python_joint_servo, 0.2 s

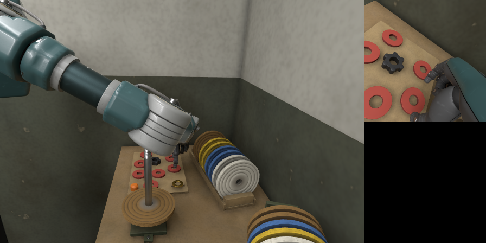R joints 58 33 -88 81 82 -36 -23, 533 -6 53, -5 3 -100, 42 91 0, 39, tips 15 10 124, 15 84 126, 7 43 74, -10 40 66, -21 39 59. Torso joints 777. Base. Camera 135 -718 527, 48 80 -36, 86 -50 4
arm.servo_j([1.007, 0.580, -1.535, 1.420, 1.437, -0.634, -0.402])
arm.gripper.move(0.039)
arm.move_thumb(0.015, 0.010, 0.124)
arm.move_index(0.015, 0.084, 0.126)
arm.move_middle(0.007, 0.043, 0.074)
arm.move_ring(-0.010, 0.040, 0.066)
arm.move_little(-0.021, 0.039, 0.059)
torso.move(0.777)
base.move(0.000, 0.000, 0.000)

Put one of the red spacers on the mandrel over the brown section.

arm.servo_j([0.981, 0.568, -1.534, 1.389, 1.441, -0.615, -0.430])
arm.move_index(0.015, 0.085, 0.125)
arm.move_little(-0.021, 0.039, 0.060)
